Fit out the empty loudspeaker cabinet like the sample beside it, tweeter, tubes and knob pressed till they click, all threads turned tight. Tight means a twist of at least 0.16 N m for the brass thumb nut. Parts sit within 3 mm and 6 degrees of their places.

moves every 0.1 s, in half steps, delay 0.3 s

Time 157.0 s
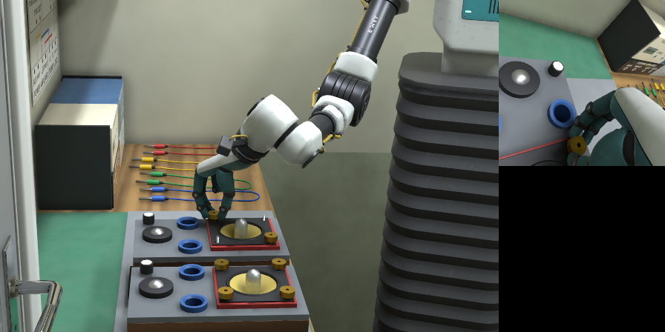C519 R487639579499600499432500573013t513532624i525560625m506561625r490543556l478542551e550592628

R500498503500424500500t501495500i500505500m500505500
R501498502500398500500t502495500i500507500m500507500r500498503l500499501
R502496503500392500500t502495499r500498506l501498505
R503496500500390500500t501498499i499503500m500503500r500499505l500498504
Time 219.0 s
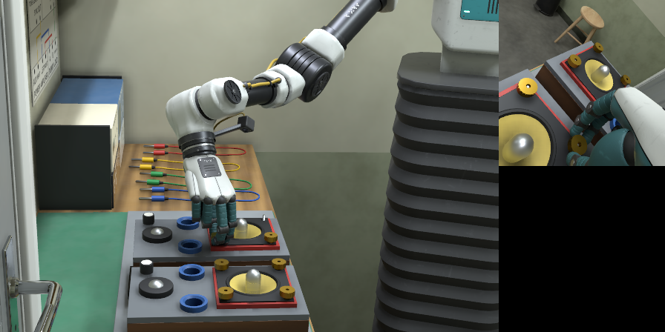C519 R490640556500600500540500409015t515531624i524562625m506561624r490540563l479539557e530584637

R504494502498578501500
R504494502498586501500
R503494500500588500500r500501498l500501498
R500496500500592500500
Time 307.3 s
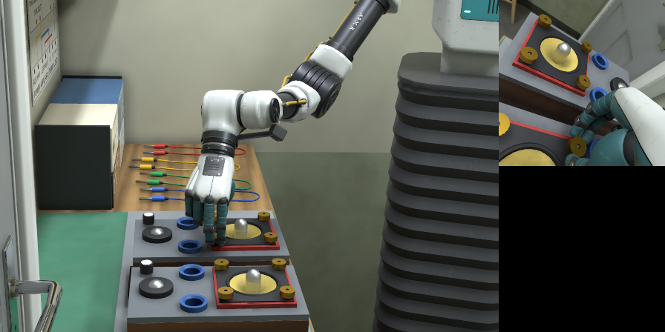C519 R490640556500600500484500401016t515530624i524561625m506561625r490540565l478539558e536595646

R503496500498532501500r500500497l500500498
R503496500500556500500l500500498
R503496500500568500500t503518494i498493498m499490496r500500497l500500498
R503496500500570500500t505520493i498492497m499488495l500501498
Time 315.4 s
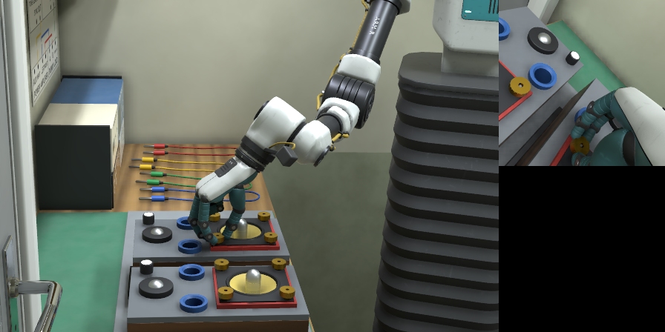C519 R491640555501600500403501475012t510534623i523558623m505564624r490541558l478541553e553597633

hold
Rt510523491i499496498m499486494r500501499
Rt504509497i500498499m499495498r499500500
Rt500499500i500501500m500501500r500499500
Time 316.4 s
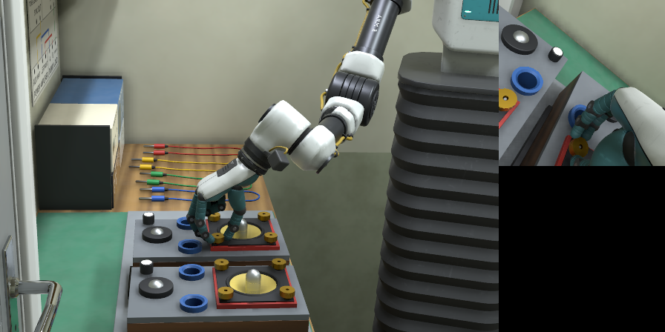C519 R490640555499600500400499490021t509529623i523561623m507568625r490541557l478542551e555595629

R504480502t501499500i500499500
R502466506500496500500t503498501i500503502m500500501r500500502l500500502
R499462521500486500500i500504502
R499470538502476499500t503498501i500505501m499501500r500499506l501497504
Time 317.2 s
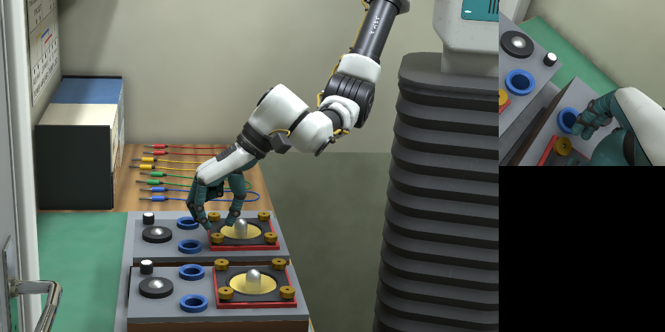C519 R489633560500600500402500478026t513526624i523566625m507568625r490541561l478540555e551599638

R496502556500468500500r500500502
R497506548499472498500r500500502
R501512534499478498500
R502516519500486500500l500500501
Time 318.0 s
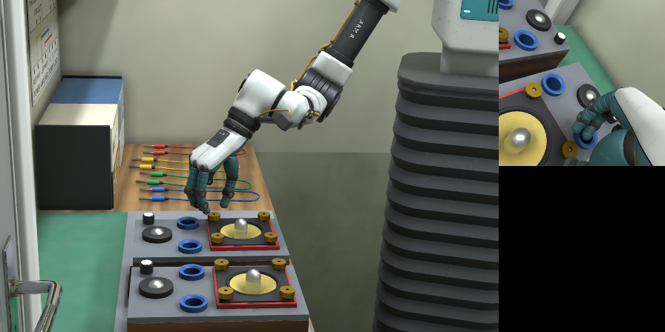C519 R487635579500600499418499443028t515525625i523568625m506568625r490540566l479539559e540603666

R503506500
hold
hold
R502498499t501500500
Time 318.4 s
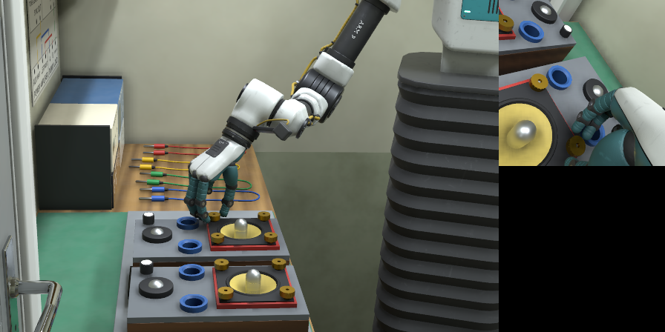C519 R487640579500600500418500442028t514525625i523568625m506568625r490540566l479539560e541603666

R502494499t501505500i500495500m500496501
hold
Rt500505500i500495500m500496500
Rt499500500i500495500m500494500
Rt500505498i500498499m500497498r500500499l500500499
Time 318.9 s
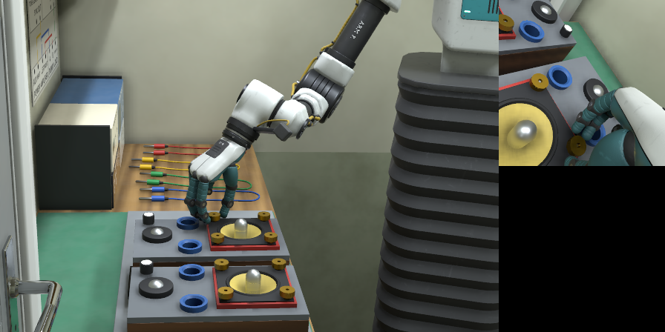C519 R487640579500600500418500442022t515529625i523565626m506565626r490540566l479539560e541603666

Rt501513496i499495498m500495498r500500497l501501498
Rt502518494i499493497m500495496l501500497
R503496500500502500500m500495498r500500497l501501497
R503494500500508500500t502518494i499492497m500494497r500500497
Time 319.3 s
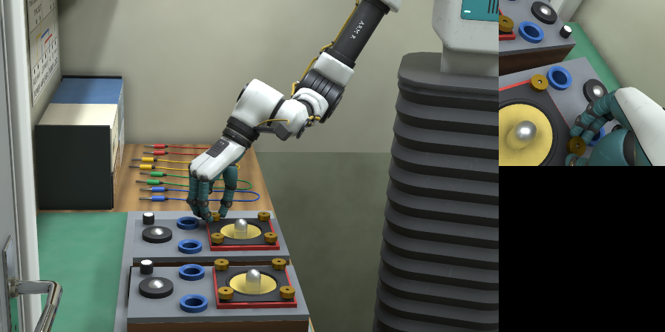C519 R487640579500600500418500442017t515530624i524562625m506561625r490540566l479539559e541603666

R502494499500532500500l500500498
R502496499500556500500t503518494i498490497m499492497r500500497l500500498
R502494499500568503500t503520493l500500498
R502494499501572502500t504522493i498490497m499491497r500500497l500501498
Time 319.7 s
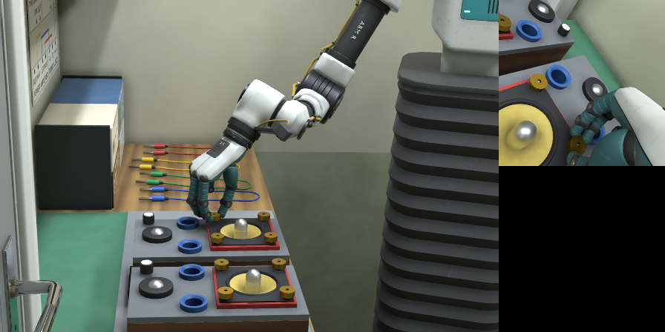C519 R487640580501600500413501451014t514532624i524561625m507561624r490540562l479540556e543604664

R502496499501572502500t505522492i498489496l500501498
R500496500500570500500t506522492r500501497l500501498
R500496500500570500500l500501498
R500496500500570500500
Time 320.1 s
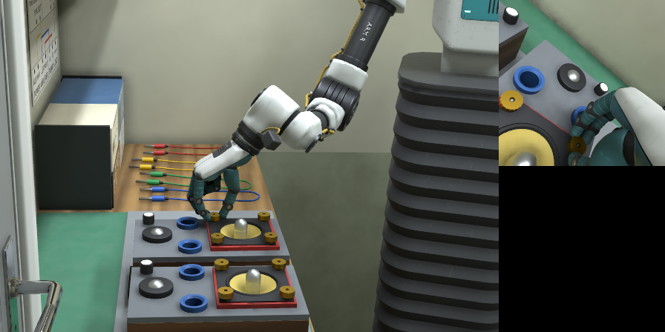C519 R487640579500600500400500499014t512532624i523561625m506561624r491540559l479540553e550604650

R500494503501570502500t508523492i499490497m500490496r499501499l500501499
R500494503501566502500
R501494502500544500500t511523492r499502499
hold
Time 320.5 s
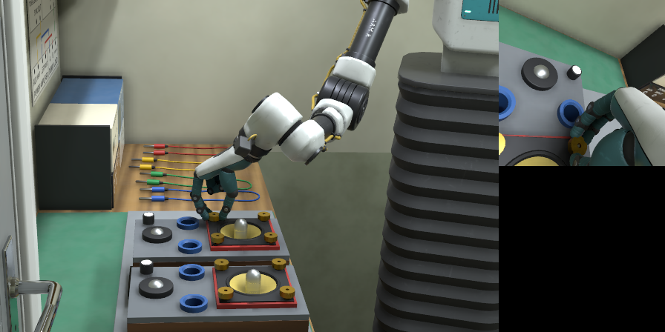C519 R487640579500600499412500548013t510532623i523560624m506561625r490541557l478541551e551598637

Rt512523492i498492497m499487494
hold
Rt505517494i498495498m499490496
R502496503500504500500t501506498i500498499m500497499
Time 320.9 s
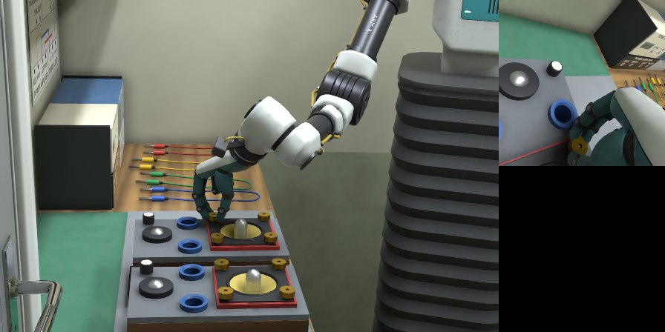C519 R487640579500600499423500563013t514532624i524558624m507562625r490543556l478542551e550595631

R502496503500498500500t499499500i500501500m500501500
R502496503500462500500t499497500i501503500m500503500
R502498503500422500500t500495500i500505500m500505500
R502498503500402500500t500494500i500508500m500506500r500498504l500498504
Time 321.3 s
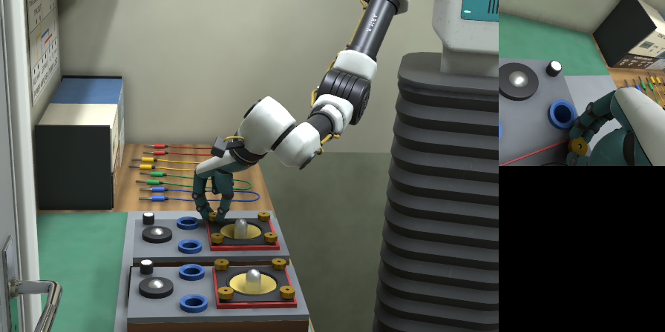C519 R487640579500600499423500564014t514531624i524559624m507563625r490543556l478542551e550595631

R502496503500400500500t501495500i500506501m500503500r500499504l500499503
R503496500500400500500t501498500i500504501r500498507l501498506
R504496499498408501500t501500500r500500504l501500503
R504496499498442501500r500500504l500500503
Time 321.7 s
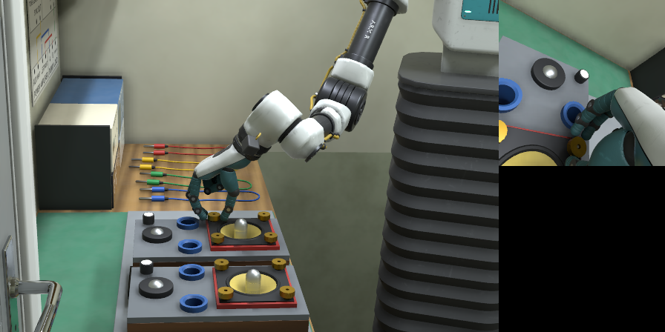C519 R487640579500600500400500505028t514525624i524567625m507569625r490541559l478540553e550603649

R504496499498476501500r500500502l500500502
Rr500500502
Rt500505500i500495500m500495500r500499502l501499502
Rt500509500r500499502
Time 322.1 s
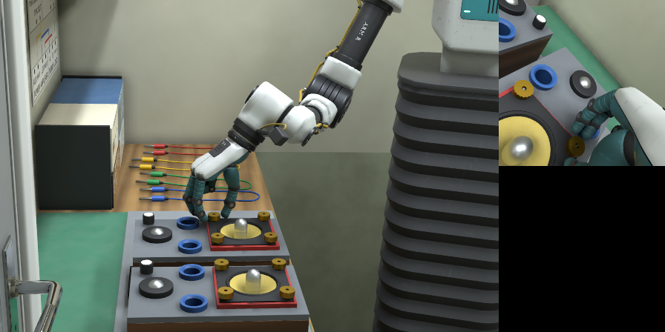C519 R487639579500600500408500462028t515525624i524568625m506568625r490541564l478540557e545605661

Rt500504500i500494500m500495500
Ri499495500m500495500
Rt500502499i499498499m500499499
Rt501510497i499496498m500496498r500500498l500500498
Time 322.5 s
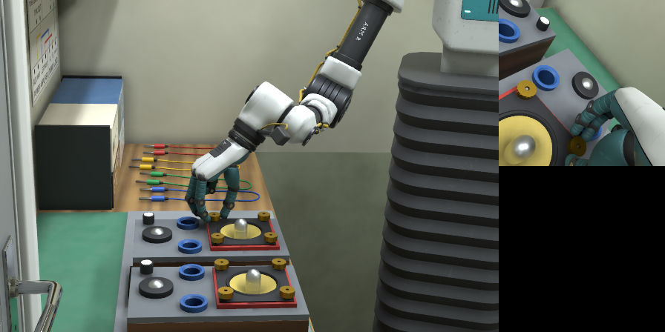C519 R487639579500600500408500462020t515529624i524564626m506564625r490540566l479539559e545605661

Rt501518494i499493497m499494496r500500497
Rt502520494i499492498m499492497l501500497
Rt502521493i499491497m499492497r500500497
R501496502500502500500t501521493m500492497r500500497l501501497
R501496502500510500500t501522492i498490496m500490496
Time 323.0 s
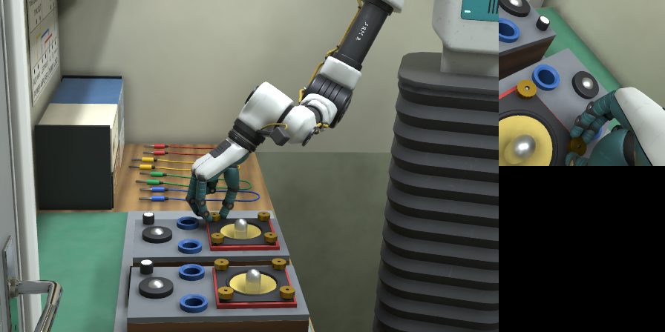C519 R487640579500600500408500462015t516531624i524560625m506561624r490540564l479539557e545605661

R501496502500534500500r500500497l500500498
R501496502500558500500t500519494i498492497m500492497r500501497l500500498
R501496502500568500500t501516495i499493498m500493497
R501496502503572500500t503519494m499491496r500501497l500501498
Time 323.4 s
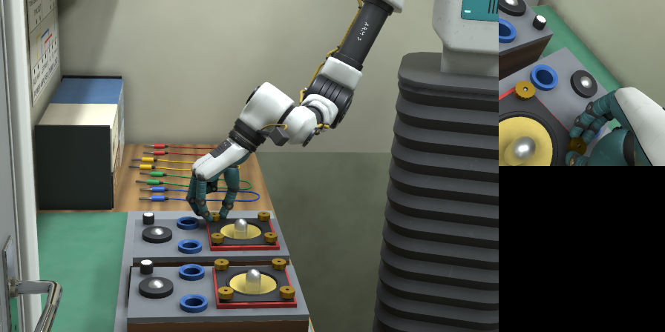C519 R487640579500600499405500467014t516531624i524560625m506561624r490540561l479540555e546605660

R501496504503572500500t506521493i499493498m499488495
R501496504500572500500t508522493r500501498
R501496504500574500500t510521493m499488495l500501499
R501496504500568500500t512521493r500501499
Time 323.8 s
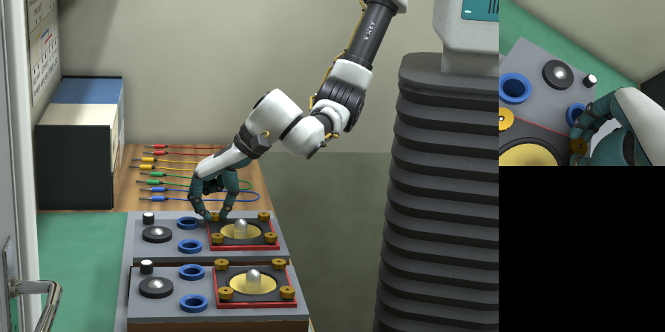C519 R487640579500600500403500523012t509533623i524558624m506562625r490541557l478540552e551602644

R501496504501542502500
R502494506502516499500t514521493r499502499
R502494506502504499500t515521492m500487494
R502496506
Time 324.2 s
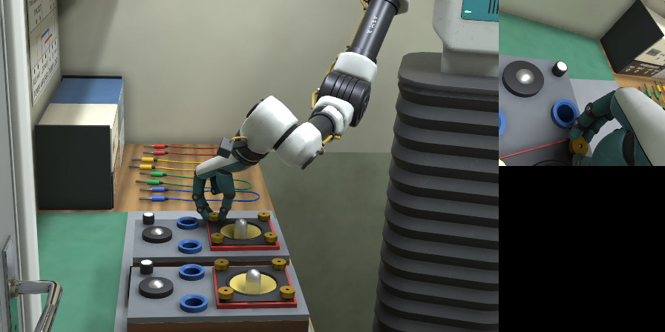C519 R487640579499600500422500562011t507533623i524556624m506562625r490542556l478541551e551595632

Rt516522492i497494497
hold
Rt510513497i498496499m499492497
Rt501503500i500499500m500498500
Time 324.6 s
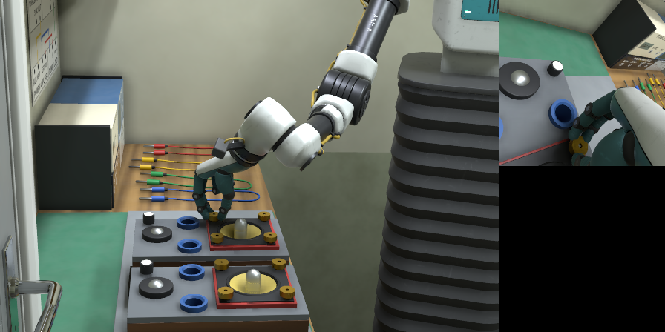C519 R487640579500600500423500564012t509533623i525557624m507562625r490543556l478541551e551595631

Rt499499500i501501500m500502500
Rt500497500i501504500m500504500
Rt502495499i500509500m500506499r500499501l500499501
Rt505494500i500510501l501498503
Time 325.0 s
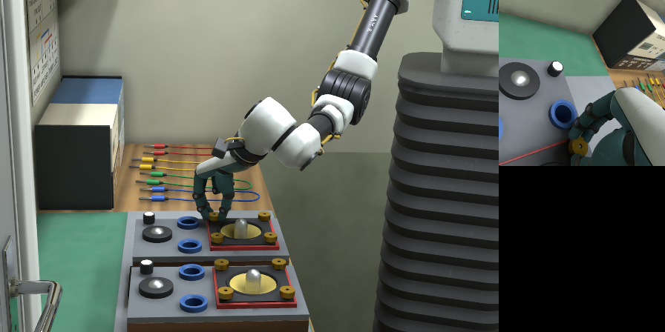C519 R487639579500600500423499564014t508531624i524557624m507563625r490543556l478541551e551594631

Rt506495500i499507501m500502500r500498506l501498505
Rt505498501r500499504
R503496500498488501500r500498507
R503496500498460501500l500500502
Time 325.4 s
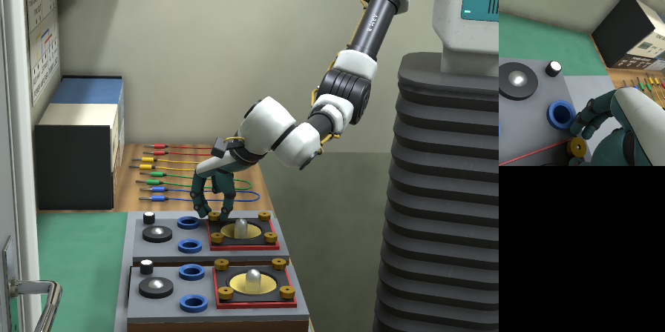C519 R487640580500600501423500564027t511526623i525567625m507569625r490542557l478540553e550594631

R502496503500438500500r500499505
R501496504500428500500r500500502l500500502
R502496503500424500500
R504498502500426500500r500500501l501500502
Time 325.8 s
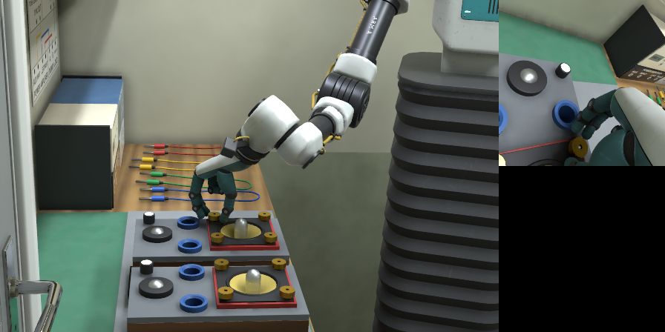C519 R487639579500600500410500543028t515525624i524568625m507568625r490540565l478539557e551599638

R504496502500438500500
R504496502500466500500
R503496500
hold
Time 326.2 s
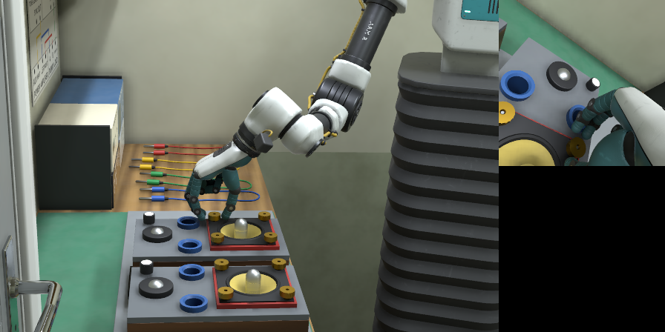C519 R487639580500600500400500492028t515525624i524568625m507568625r490540566l479539559e549604652

Rt500509500i500491500m500491500
Rt501505499i499497499m500498499r500500499
Rt500502500i499498500m500498500
Rt500499500i500495500m500495500
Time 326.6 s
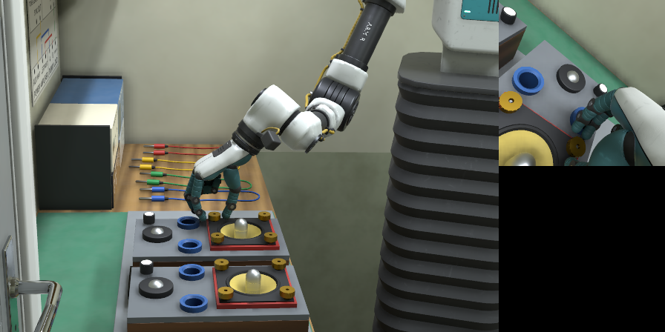C519 R487639579500600500401500487028t515525624i524568625m507568625r490540566l479539559e549605654

Ri500497501m500497501
Ri500495500m500495500
Rt501507499i499497499m499498499
Rt502520494i499491496m499492496r500501498l500500498
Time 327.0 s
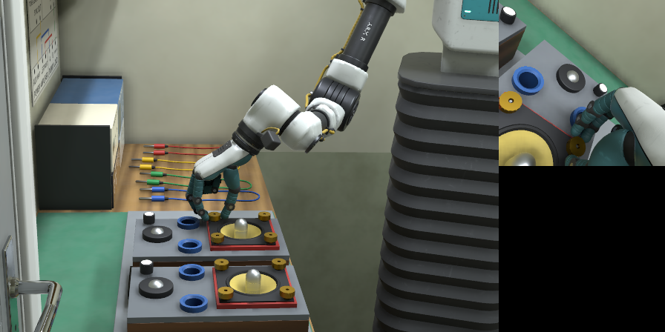C519 R487639580500600500401500488019t515527624i524561626m507561625r490540566l479539559e549605654

Rt503531488i498486494m499487493r500500497
Rt504533486i497485494m499486493l501500497
Ri497484494m499486493r500500497
R501496502500502500500r500500497l501501498
R501496502500514500500t503531487l500500498
R501496502500540500500r500500497l500500498
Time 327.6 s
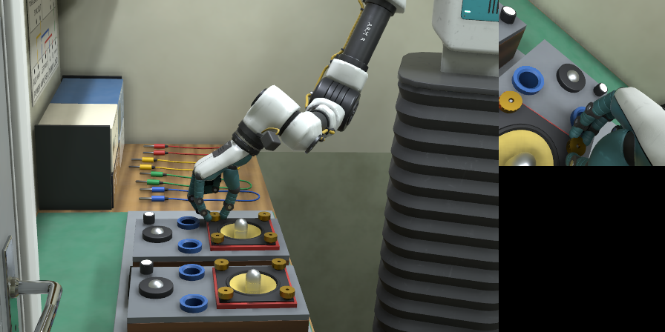C519 R487640580500600500401500488014t515530624i524559625m506559624r490540563l479539557e549605654

R502496499500562500500t502530488i497486494m500486494l500500498
R502496499500572500500t502522492i497491496m500490496r500501497l500501498
R500496500500574500500l500501498
R500496500500572500500t507522492m500488494r500501498l500501498
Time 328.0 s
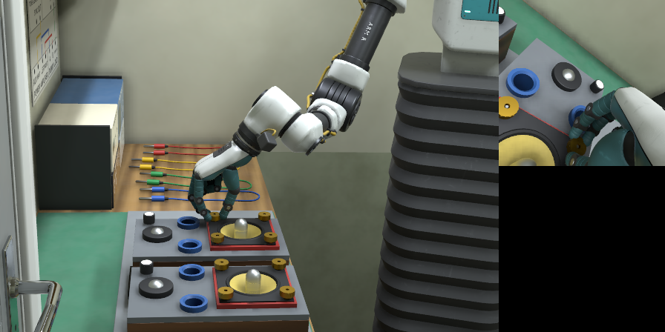C519 R487640579500600500400500501013t515531624i524558625m505559624r490540560l479540555e550604650

R501494502501562502500t510526491i498491497m500486494r500501498
R501494502501534502500t513528489i498490496m500484492l500501499
R502494503500510500500t515530488i498489496m500482491r500501499
Rt516530487r499502499
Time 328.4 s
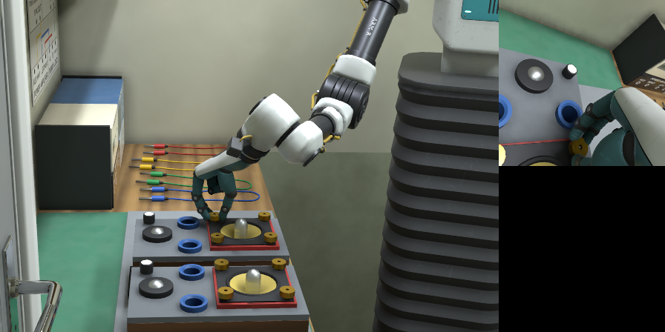C519 R487640579500600500417500556011t507532623i523556624m505561625r490541557l478541552e551595632

Rt516530487m499481490
Rt510519494i498494497m498488495r500501500
Rt501503499i499499499m499498499r501499500
Rt499498500i500502500m499502500
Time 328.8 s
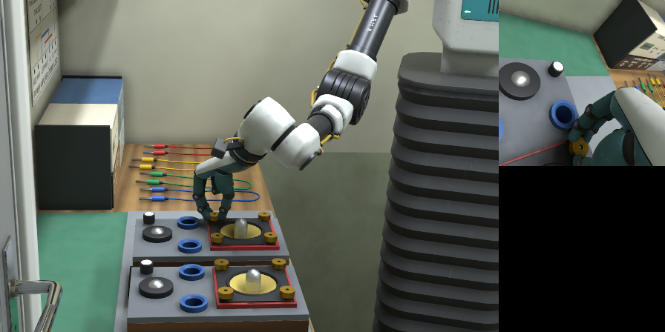C519 R487640579500600500423500563010t507532623i524555624m508561625r490542556l478542551e550594631

Rt500496500i500504500m500504500r500499500
Rt502493501i501510501m500507500r500499502l500499501
Rt507493501i501512501r500497503l500500503
Rt507496501i499511501m499503500r500499506l500499503
Rt506499501i499505501r500499504l501497504
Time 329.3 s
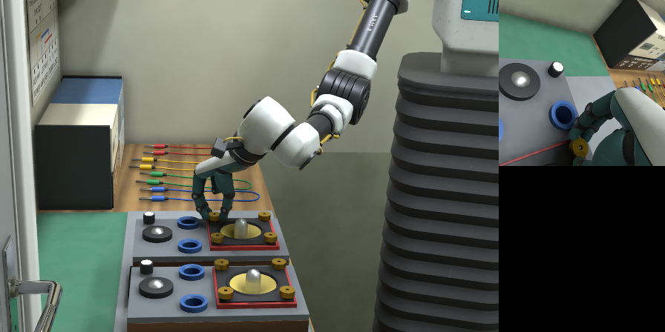C519 R487639579500600500423500564019t506528623i524559624m507566625r490542556l478541551e550594631

R503490500r500499503l501498505
R503476500500496500500t502501500i500499500m500499500r500500502l500500503
R504466499500490500500r500500502l500501503
R506470498500478500500l500500502
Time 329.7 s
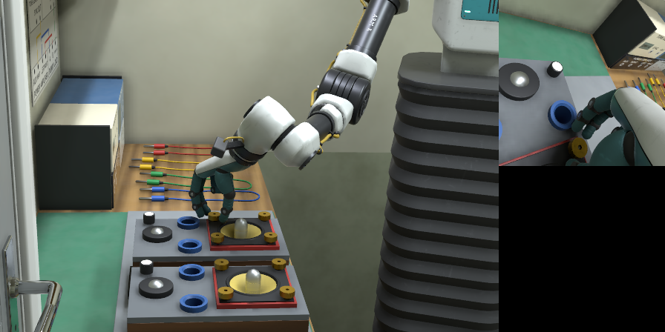C519 R487639579500600500423500564030t513524624i524569625m506569625r491540562l478539555e550594631

R510480497500468500500r500500502
R512486496500462500500
R512488493500460500500
R514490492500460500500r499501501
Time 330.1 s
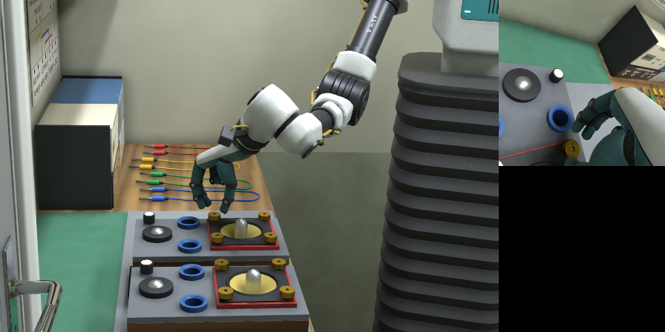C519 R488634578500600500414500551028t514525624i524568625m506568625r491539564l478539559e551597634

R515490491498462501500
R515492491498462501500
R515492491500462500500r500500501
R515492491500462500500
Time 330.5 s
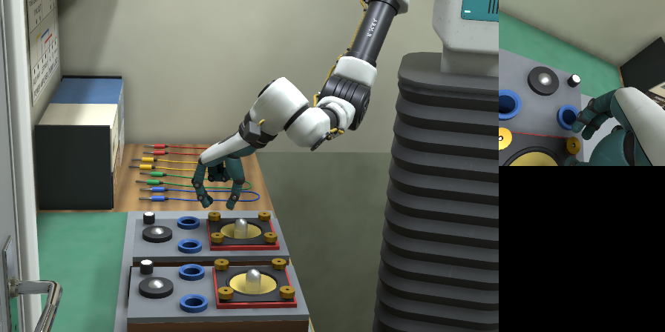C519 R490632576500600500403500525028t514525624i524568625m506568625r490540565l478539559e552601640

R515494491500460500500
R515494491500462500500
R515494491500462500500
R517494489498462501500
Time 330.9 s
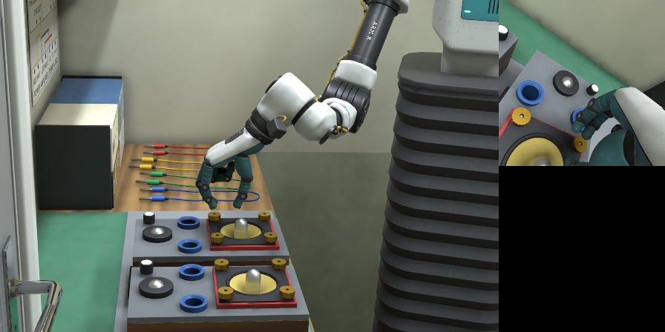C519 R493631574500600500400500496028t514525624i524568625m506568625r490540566l478539559e553603645

R518496491500460500500
R515496491499460498500
R515496491499462498500
R515494491498462501500
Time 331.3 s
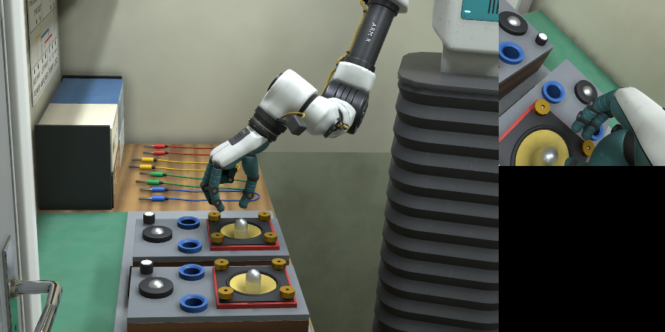C519 R496631572500600500405500468028t514525624i524568625m506568625r490540566l478539559e553605650

R517496489500462500500
R517496489500462500500
R514496489500462500500
R515496491500462500500
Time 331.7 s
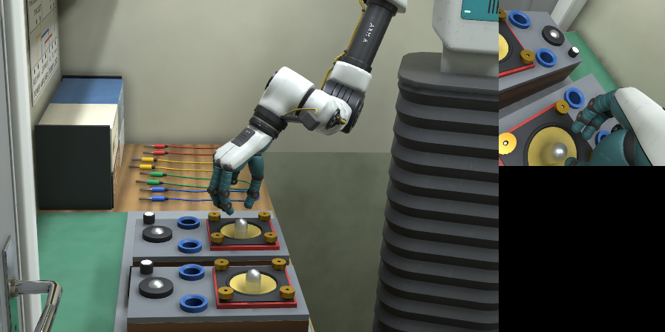C519 R499631570500600500418500443028t514525624i524568625m506568625r490540566l478539559e551606654

R515496491500460500500
R515496491499462498500
R517498489499462498500
R517498489498462501500
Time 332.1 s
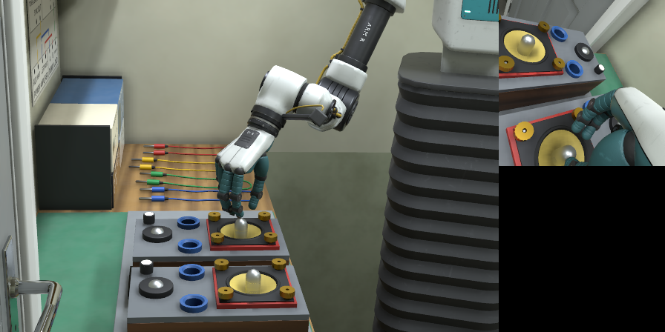C519 R502631567500600500438500422028t514525624i524568625m506568625r490540566l478539559e548605657

R517498489498462501500
R515498491500462500500
R514496489500462500500
R514498489500460500500
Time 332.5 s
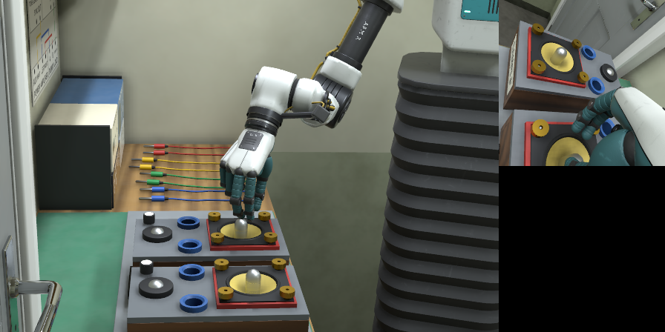C519 R505631565499600500459500409028t514525624i524568625m506568625r490540566l478539559e545604658

R515498491499460498500
R515500491499462498500
R517500489500462500500
R517500489500462500500
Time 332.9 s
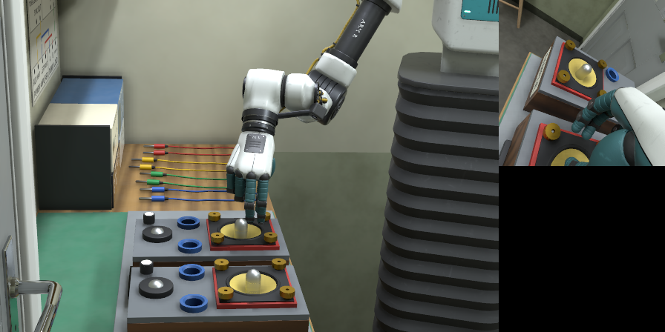C519 R508631563500600500491500400028t514525624i524568625m506568625r490540566l478539559e540601658

R515500491500462500500
R514502492500462500500
R512504493500462500500
R512506493500462500500
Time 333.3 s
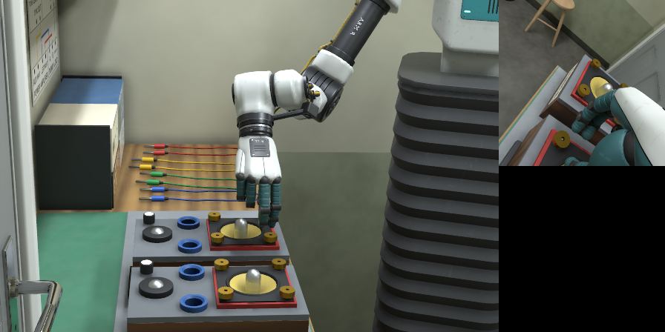C519 R511632560500600500519500402028t514525624i524568625m506568625r490540566l478539559e538599654

R511506494500468500500
R509508495500476500500
R506512498500486500500
R503518500
